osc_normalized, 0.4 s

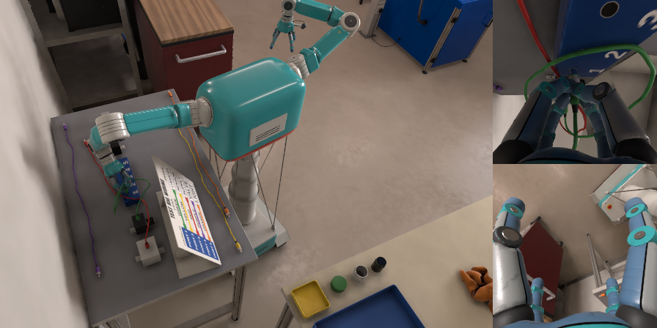R 282 -392 318, 0 0 -100, 0 100 0, 126, tips 0 -73 123, 72 0 123, 0 72 123, -72 0 123. L 57 597 75, -65 -9 -75, 58 -69 -43, 4, tips 0 2 121, 6 0 123, 0 -15 122, -14 0 122. Base. Camera -940 756 1419, 48 -39 -78, -57 -82 6

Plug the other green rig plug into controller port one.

[0.000, 0.000, 0.000, 0.000, 0.000, 0.000, -1.00, 0.000, 0.000, 0.000, 0.000, 0.000, 0.000, 0.000, 0.000, 0.000, 0.000, 0.000, 0.000, -0.002, -0.002, -0.019, 0.000, 0.000, 0.000, 1.00, 0.000, -0.042, -0.054, -0.046, 0.000, -0.087, 0.000, 0.046, -0.081, 0.054, 0.000, -0.072, 0.000, 0.000, 0.000]
